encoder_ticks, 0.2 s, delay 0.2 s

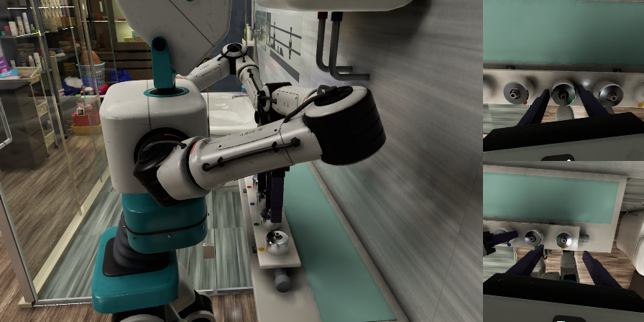R joints 120 39 -100 132 -67 81 -75, 292 -121 174, 0 0 -100, -26 -97 0, 100. L joints 112 27 -117 122 99 -67 88, 342 93 67, 0 0 -100, 0 -100 0, 72. Torso joints 344. Base. Camera 40 -802 614, 22 88 -41, 97 -25 -1
3412,2487,909,3553,1289,2974,1193,100,3321,2359,719,3440,3173,1291,3053,72,344,0,0,2048

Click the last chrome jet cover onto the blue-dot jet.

3413,2487,910,3554,1290,2975,1193,100,3382,2379,758,3468,3247,1255,3047,100,344,0,0,2048
